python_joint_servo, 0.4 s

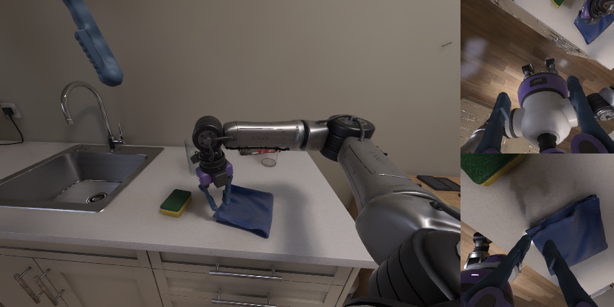R joints 98 57 -93 112 -86 98 67, 441 -298 72, -2 -11 -99, -21 -97 11, 22. L joints 157 2 -106 72 -23 102 -112, 306 -31 417, 0 0 -100, 0 -100 0, 100. Torso joints 209. Camera 110 -59 421, 69 -58 -44, -64 -77 0
right.servo_j([1.719, 0.992, -1.620, 1.948, -1.509, 1.711, 1.164])
right.gripper.move(0.022)
left.servo_j([2.745, 0.033, -1.846, 1.256, -0.398, 1.784, -1.957])
left.gripper.move(0.100)
torso.move(0.209)

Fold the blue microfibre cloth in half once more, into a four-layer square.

right.servo_j([1.652, 0.996, -1.648, 1.966, -1.572, 1.646, 1.179])
